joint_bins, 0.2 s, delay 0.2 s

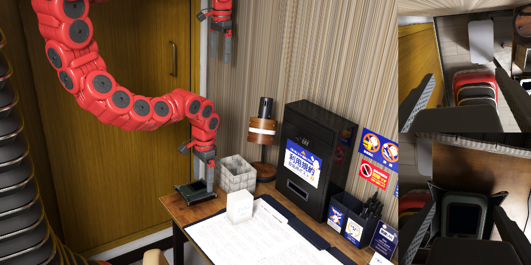R joints -20 3 20 20 40 -30 14, 489 -203 51, 0 0 -100, 0 -100 0, 76. L joints 11 31 -15 2 2 -34 20, 706 51 385, 0 0 -100, 0 -100 0, 80. Torso joints 845. Camera -80 -1145 810, 45 77 -46, 87 -50 1

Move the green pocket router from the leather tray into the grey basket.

128 128 128 128 128 128 128 242 128 128 128 128 128 128 128 255 128
